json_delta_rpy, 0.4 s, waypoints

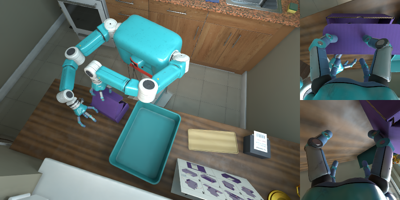R 618 -50 56, 6 59 -81, -9 81 58, 106, tips 0 -60 123, 60 0 123, 0 60 123, -60 0 123. L 457 -42 179, 14 1 -99, -75 65 -10, 80, tips 0 46 123, 46 0 123, 0 -47 123, -47 0 123. Base. Camera 635 436 991, -35 -23 -91, -57 83 1

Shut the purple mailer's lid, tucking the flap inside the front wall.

{"right": {"position": {"x": 1.3, "y": 0.0, "z": 0.1}, "rotation": {"roll": 0.1, "pitch": -0.4, "yaw": -0.2}, "index": {"index_x": 0.3, "index_y": 0.0, "index_z": -0.1}, "middle": {"middle_x": 0.0, "middle_y": -0.2, "middle_z": -0.1}, "ring": {"ring_x": -0.4, "ring_y": 0.0, "ring_z": -0.1}}, "left": {"position": {"x": 3.0, "y": -0.2, "z": -41.6}, "rotation": {"roll": 0.3, "pitch": 0.2, "yaw": -0.1}, "grip": 0.64, "thumb": {"thumb_x": 0.0, "thumb_y": 0.2, "thumb_z": 0.0}, "index": {"index_x": 2.4, "index_y": 0.0, "index_z": 0.1}, "middle": {"middle_x": 0.0, "middle_y": -0.1, "middle_z": 0.2}, "ring": {"ring_x": -0.9, "ring_y": 0.0, "ring_z": -0.5}}, "base": {"forward": -0.3, "left": 0.0, "turn_left": 0.0}}
